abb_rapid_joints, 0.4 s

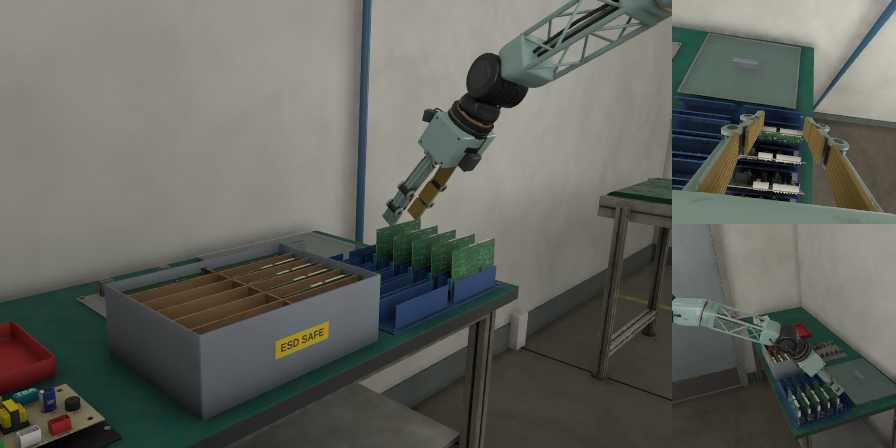R joints 13 61 54 15 31 -24, 1232 -242 882, 57 0 -82, 0 -100 0, 74. Torso joints 24. Base. Camera 464 761 1160, 68 -70 -24, -71 -70 2
MoveAbsJ [13.5,61.4,54.4,15.0,30.7,-24.1], vmax, fine, tool0;
g_MoveTo 74.2;
Set_torso [24.2];
Set_base [0.0,0.0,0.0];

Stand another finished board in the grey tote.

MoveAbsJ [12.6,57.6,51.7,11.9,36.9,-19.9], vmax, fine, tool0;
g_MoveTo 64.5;
Set_base [0.1,0.0,0.0];
